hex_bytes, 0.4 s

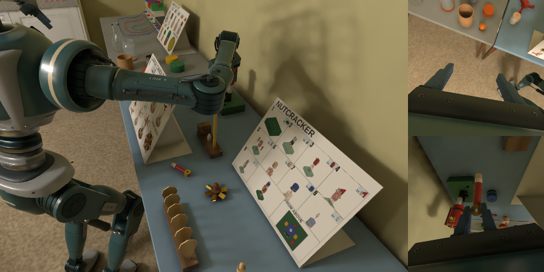R 75 482 983, -4 88 47, -88 20 -44, 22. L -748 369 1341, 43 87 24, 48 1 -88, 92. Base. Camera 1474, 0 62 79, 100 0 0

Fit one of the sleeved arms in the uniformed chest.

800800800800800800E9A8008008008008008002A97A27B687B
